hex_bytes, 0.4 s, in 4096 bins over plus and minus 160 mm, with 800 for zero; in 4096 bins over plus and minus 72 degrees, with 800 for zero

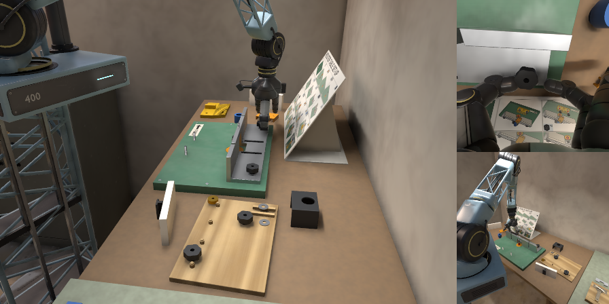R 126 473 1192, 0 100 0, 15 0 99, 39, tips 0 -35 159, 30 122 159, 0 28 160, -30 125 157. Base. Camera 518, 0 44 90, 100 1 0

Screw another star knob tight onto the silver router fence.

93678D7FE8087F97EEC2B8008127FD8008008008008008008008008007FE800802
